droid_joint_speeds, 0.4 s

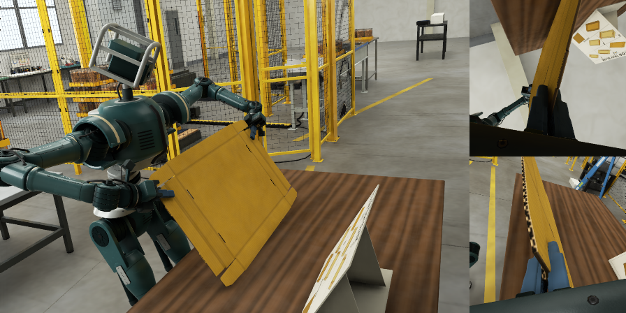R joints 55 100 -69 112 -14 58 52, 365 -300 262, 25 91 -34, 86 -5 50, 4. L joints 32 102 -49 111 -9 57 47, 370 305 261, 26 -90 -35, 86 4 51, 4. Torso joints 427. Base. Camera 1063 -1251 730, -42 85 -30, 90 42 -9

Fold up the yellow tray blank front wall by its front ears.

[-0.01, -0.25, 0.56, -0.23, -0.33, 0.56, 2.17, 0.99, -0.22, -0.24, 0.83, -0.22, -0.45, 0.55, 2.29, 1.00, 0.000, 0.000, 0.000, 0.000]
